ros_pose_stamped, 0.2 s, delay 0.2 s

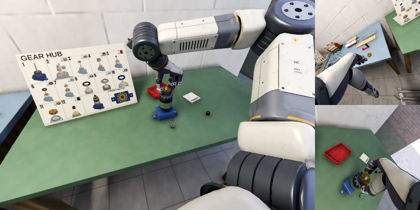R 454 -333 1004, 1 0 -100, 11 -99 0, 43, tips 15 18 124, 24 76 126, 6 76 125, -10 40 66, -21 39 60. L 375 500 1089, 0 0 -100, -100 0 0, 96, tips 15 12 123, 21 -106 124, 4 -106 125, -13 -107 122, -28 -104 102. Base. Head -36 41. Camera 118 -49 1292, 62 -44 -65, -58 -81 0
right_pose: {position: {x: 0.4543, y: -0.3333, z: 1.0035}, orientation: {x: -0.998, y: -0.057, z: -0.003, w: 0.001}}
right_gripper: {position: 0.0435}
right_thumb: {thumb_x: 0.0151, thumb_y: 0.0177, thumb_z: 0.1242}
right_index: {index_x: 0.0241, index_y: 0.0762, index_z: 0.1256}
right_middle: {middle_x: 0.0064, middle_y: 0.0762, middle_z: 0.1254}
right_ring: {ring_x: -0.0096, ring_y: 0.0399, ring_z: 0.0661}
right_little: {little_x: -0.0214, little_y: 0.0390, little_z: 0.0596}
left_pose: {position: {x: 0.3754, y: 0.4999, z: 1.0893}, orientation: {x: -0.707, y: 0.707, z: 0.000, w: 0.000}}
left_gripper: {position: 0.0960}
left_thumb: {thumb_x: 0.0150, thumb_y: 0.0120, thumb_z: 0.1231}
left_index: {index_x: 0.0211, index_y: -0.1057, index_z: 0.1242}
left_middle: {middle_x: 0.0040, middle_y: -0.1062, middle_z: 0.1253}
left_ring: {ring_x: -0.0126, ring_y: -0.1069, ring_z: 0.1215}
left_little: {little_x: -0.0282, little_y: -0.1044, little_z: 0.1022}
base: {forward: 0.0000, left: 0.0000, turn_left: 0.000}
head: {pan: -0.620, tilt: 0.711}

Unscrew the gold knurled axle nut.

right_pose: {position: {x: 0.4545, y: -0.3333, z: 1.0036}, orientation: {x: -0.972, y: 0.236, z: 0.002, w: 0.000}}
right_gripper: {position: 0.0322}
right_thumb: {thumb_x: 0.0150, thumb_y: 0.0195, thumb_z: 0.1243}
right_index: {index_x: 0.0241, index_y: 0.0658, index_z: 0.1257}
right_middle: {middle_x: 0.0063, middle_y: 0.0675, middle_z: 0.1254}
right_ring: {ring_x: -0.0097, ring_y: 0.0398, ring_z: 0.0661}
right_little: {little_x: -0.0215, little_y: 0.0390, little_z: 0.0590}
left_pose: {position: {x: 0.3756, y: 0.4994, z: 1.0896}, orientation: {x: -0.707, y: 0.707, z: 0.000, w: 0.000}}
